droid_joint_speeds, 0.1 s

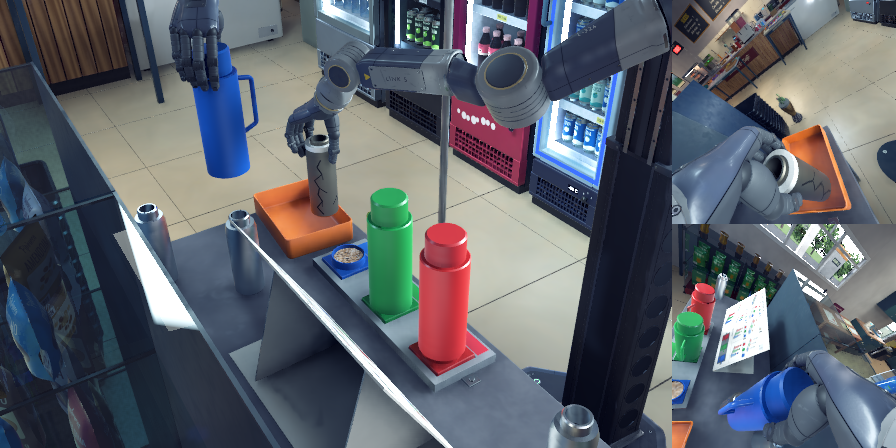R joints 34 94 -77 32 115 -84 -65, 656 -279 425, 0 0 -100, 45 89 0, 69, tips 16 5 125, 21 89 125, 4 89 125, -12 81 122, -27 84 109. L joints -35 66 -61 31 64 -47 -17, 457 -320 203, 0 0 -100, -26 96 0, 51, tips 15 -13 125, 21 -79 126, 3 -78 126, -12 -72 122, -27 -73 109. Torso joints 796. Base. Camera 955 801 844, -35 -75 -55, -89 45 -6

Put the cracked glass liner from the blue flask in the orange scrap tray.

[0.00, 0.00, 0.00, 0.00, 0.00, 0.00, 0.00, 0.44, 0.000, 0.000, 0.000, 0.000, 0.000, 0.000, 0.000, 0.000, 0.000, 0.000, 0.000, 0.000, 0.000, 0.000, 0.000, -0.21, -0.13, 0.15, -0.46, 0.12, 0.30, -0.37, 0.62, 0.000, 0.000, 0.000, 0.000, 0.000, 0.000, 0.000, 0.000, 0.000, 0.000, 0.000, 0.000, 0.000, 0.000, 0.000, 0.000, 0.000, 0.000, 0.00]
